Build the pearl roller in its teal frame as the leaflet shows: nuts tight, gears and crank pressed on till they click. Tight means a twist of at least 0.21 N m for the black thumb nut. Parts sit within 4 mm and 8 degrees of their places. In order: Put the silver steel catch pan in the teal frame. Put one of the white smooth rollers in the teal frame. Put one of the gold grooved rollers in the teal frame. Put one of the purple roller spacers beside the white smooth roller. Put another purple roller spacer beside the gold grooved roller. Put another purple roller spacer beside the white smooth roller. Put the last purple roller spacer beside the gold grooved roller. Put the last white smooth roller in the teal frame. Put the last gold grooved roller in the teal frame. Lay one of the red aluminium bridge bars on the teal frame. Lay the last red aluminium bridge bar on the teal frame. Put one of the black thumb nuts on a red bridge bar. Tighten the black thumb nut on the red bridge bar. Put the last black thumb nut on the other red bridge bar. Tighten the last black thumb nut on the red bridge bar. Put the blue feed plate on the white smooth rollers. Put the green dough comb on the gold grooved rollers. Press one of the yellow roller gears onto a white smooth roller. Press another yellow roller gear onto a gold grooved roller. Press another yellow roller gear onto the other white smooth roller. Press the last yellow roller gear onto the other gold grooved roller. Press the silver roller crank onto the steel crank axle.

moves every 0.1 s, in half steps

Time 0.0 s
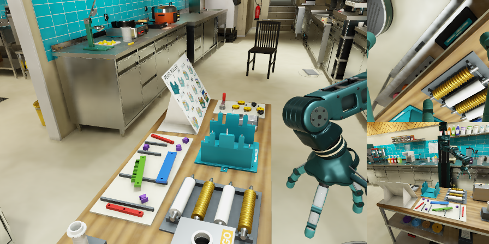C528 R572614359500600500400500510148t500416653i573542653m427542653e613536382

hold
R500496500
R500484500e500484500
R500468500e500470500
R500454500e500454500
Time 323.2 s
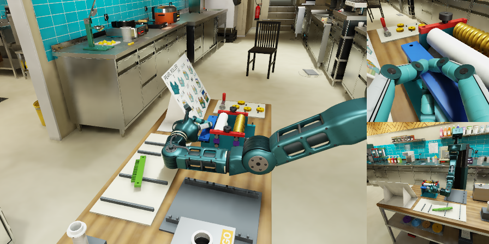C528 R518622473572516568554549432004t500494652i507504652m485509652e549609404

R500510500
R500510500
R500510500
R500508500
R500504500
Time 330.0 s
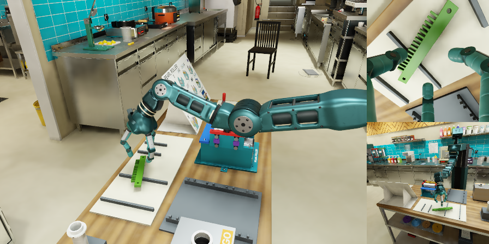C528 R459629438492599494599509506065t500459653i535520652m465520652e541586416

R496504500489518507500
hold
R500500500500500500500
hold
hold
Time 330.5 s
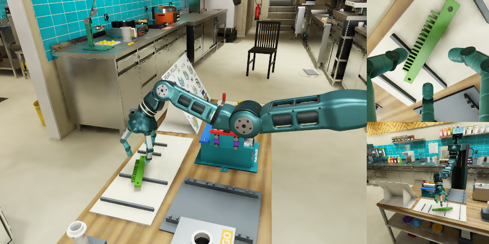C528 R459629438489599492599511501065t500459653i535520652m465520652e542587417

R503508486500500504500
R504518472499498508500
R503532460499498510500
R500540456499498512500
R497548462499498508500
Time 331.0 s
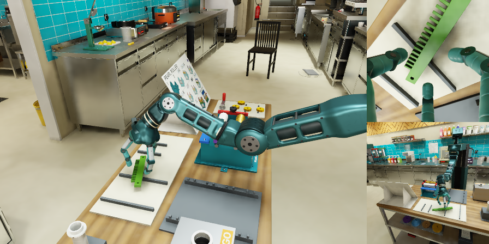C528 R459636430482598491598519502065t500459653i535520652m465520652e545599413

R494546476498498504500
R493536491
R496528496500500502500
R498516498
hold
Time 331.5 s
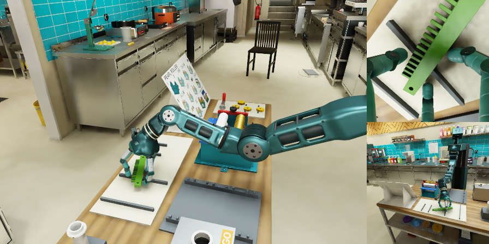C528 R458643428480598491598520502065t500459653i535520652m465520652e547603410

hold
Rt500503500i498499500m502499500
Rt500509500i493496500m507496500
Rt500512500i490494501m510494500
Rt500501500i496498501m503498500
Rt500503499i497498499m505497499
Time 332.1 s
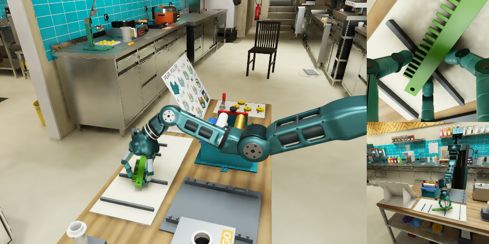C528 R458643428480598491598520502051t500466653i529517653m470517653e547603410

Rt500507497i493496496m509495496
Rt500511496i490494495m512493495
Rt500510497m510494496
Rt500512497i491495498m511494497
Ri491495498
hold
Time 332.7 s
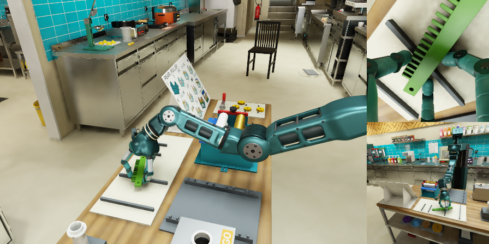C528 R458644428480598490598520502045t500466652i525515651m475515651e547603410

hold
hold
hold
R500498500
R498498500
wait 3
R500496500
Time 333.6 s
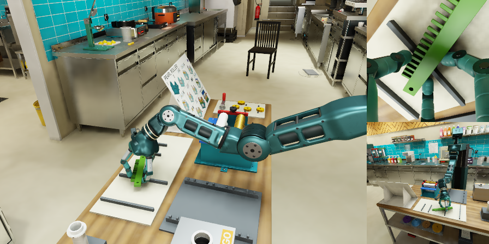C528 R457643428480598490598520502044t500466653i525514651m475514651e547603410

R500486500e500488500
R500472500e500472500
R500460500e500458500
R502450498e500454500
R502442500e498450500
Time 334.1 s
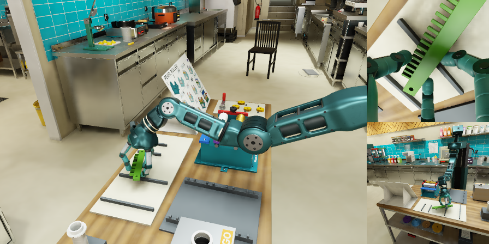C528 R457637428480598490598520502044t500466653i525514651m475514651e547595410

R500444500e498450500
R500450500e498452500
R500454500e500454500
R500456500e500454500
R500454500e500454500
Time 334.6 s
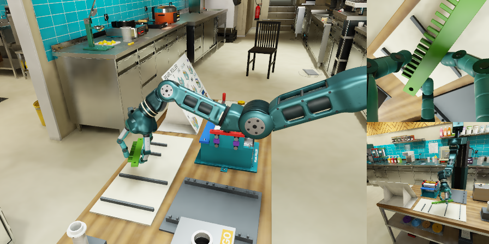C528 R457622428480598490598520502044t500466653i525514651m475514651e547583411

R500454500e500454500
R502454500e500454500
R500454500e500454500
R500456500e500456500
R500464500e500458500
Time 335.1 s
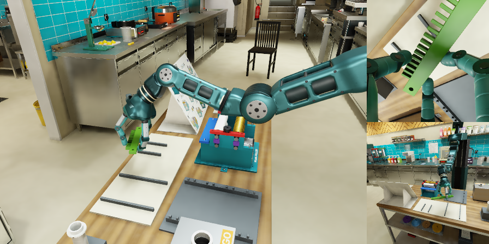C528 R457610428480598490598520502044t500466653i525514651m475514651e547571411

R502478500e502470500
R502492500
hold
hold
hold
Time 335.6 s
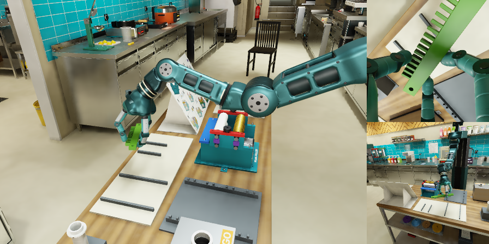C528 R458608428480598490598520502044t500466653i525514651m475514651e547567410

hold
R523496510
R546494524500502498500
R573494536500506498500
R590490543502508498500
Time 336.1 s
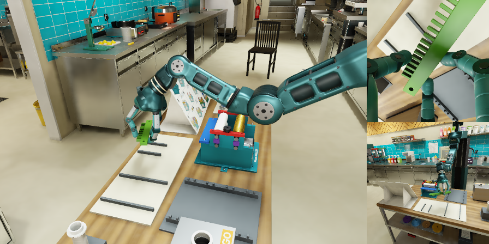C528 R468607433480598491598520500044t500466653i525514651m476514651e552574412

R608490544502508498500
R616486545502508496500
R622486542502510496500
R624486540504510498500
R625486536504512498500
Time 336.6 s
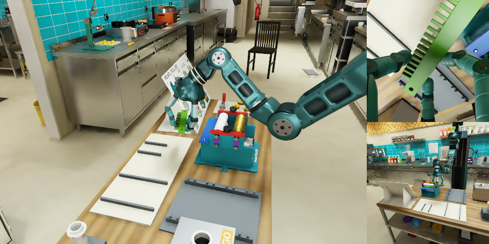C528 R499603444481598496598519492044t500466653i525514651m476514651e569588415

R625486532504512498500
R625486528504512496500
R625486528504512496500
R626488526506514498500
R626492522506514498500
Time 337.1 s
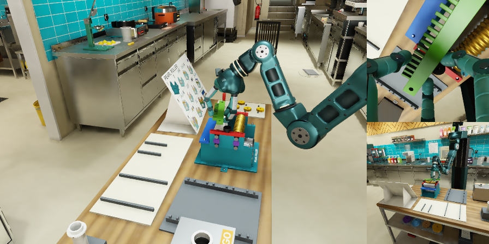C528 R532600451481598503596519481044t500466653i525514651m476514651e586597416

R616502519504514496500
R600514516502512496500
R571528510500510496500
R543536507
R518526503500504498500
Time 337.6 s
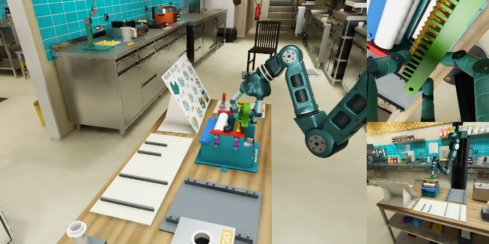C528 R552605454483598505595517473044t500466653i525514651m476514651e599603411

hold
hold
hold
hold
R500502498498500494500
R498504496497500490500
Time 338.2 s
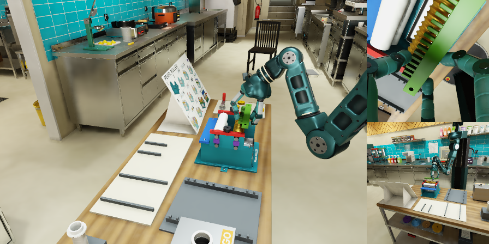C528 R552606454485599505595516472044t500466653i525514651m476514651e599603411

R498506496
R500510498
R500512500
R502512500
R500512500
